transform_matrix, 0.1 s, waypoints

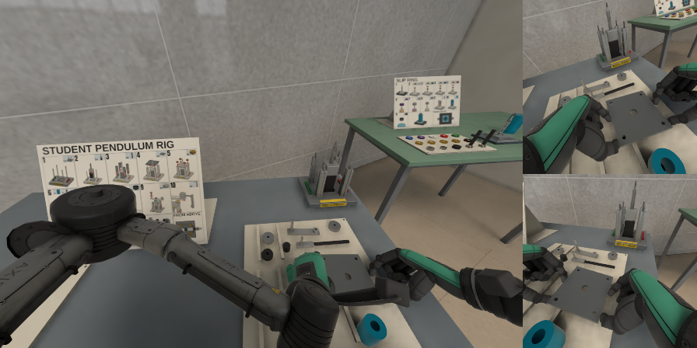R 405 -220 784, -10 57 -82, 99 14 -2, 21, tips 12 22 124, 14 72 125, 7 44 74, -10 40 66, -22 39 60. L 384 -100 790, 6 -40 -91, -98 -18 1, 21, tips 12 -21 124, 14 -72 125, 6 -43 74, -10 -40 66, -22 -39 59. Base. Head 6 21. Camera 202 10 1209, 81 10 -57, 10 -99 -3
right matrix: -0.099 0.990 -0.097 0.405 0.813 0.137 0.566 -0.220 0.574 -0.023 -0.818 0.784; gripper: 0.021; thumb: 0.012 0.022 0.124; index: 0.014 0.072 0.125; middle: 0.007 0.044 0.074; ring: -0.010 0.040 0.066; little: -0.022 0.039 0.060
left matrix: 0.169 -0.984 0.061 0.384 -0.899 -0.179 -0.400 -0.100 0.404 0.013 -0.914 0.790; gripper: 0.021; thumb: 0.012 -0.021 0.124; index: 0.014 -0.072 0.125; middle: 0.006 -0.043 0.074; ring: -0.010 -0.040 0.066; little: -0.022 -0.039 0.059
base: 0.000 0.000 0.000
head: 0.107 0.362

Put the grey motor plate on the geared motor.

right matrix: -0.106 0.988 -0.108 0.402 0.803 0.149 0.577 -0.210 0.586 -0.026 -0.810 0.782; gripper: 0.022; thumb: 0.016 0.021 0.124; index: 0.015 0.072 0.126; little: -0.021 0.039 0.059
left matrix: 0.156 -0.986 0.058 0.385 -0.895 -0.166 -0.413 -0.108 0.417 0.013 -0.909 0.792; thumb: 0.017 -0.021 0.125; index: 0.015 -0.073 0.125; ring: -0.010 -0.040 0.065; little: -0.021 -0.039 0.059
base: 0.001 0.000 0.000
